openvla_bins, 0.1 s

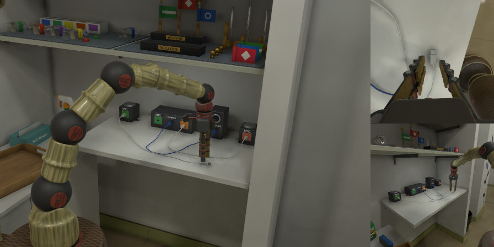R 80 136 1637, 1 93 36, -16 36 -92, 34. Base. Camera 770, 5 -93 -37

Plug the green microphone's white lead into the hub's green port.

128 129 128 129 130 128 48 128 128 128
